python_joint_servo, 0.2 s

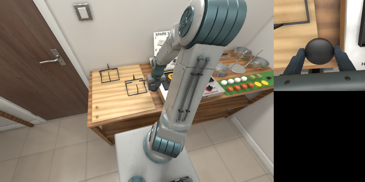R joints 31 19 18 130 -10 32 -4, 417 -93 122, 0 1 -100, -1 -100 -1, 57. Torso joints 546. Base. Head -14 54. Camera -6 133 727, 57 -14 -81, -24 -97 0
arm.servo_j([0.545, 0.333, 0.323, 2.277, -0.183, 0.554, -0.072])
arm.gripper.move(0.057)
torso.move(0.546)
base.move(0.000, 0.000, 0.000)
head.move(-0.237, 0.948)

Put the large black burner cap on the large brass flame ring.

arm.servo_j([0.635, 0.349, 0.308, 2.167, -0.169, 0.646, -0.192])
arm.gripper.move(0.047)
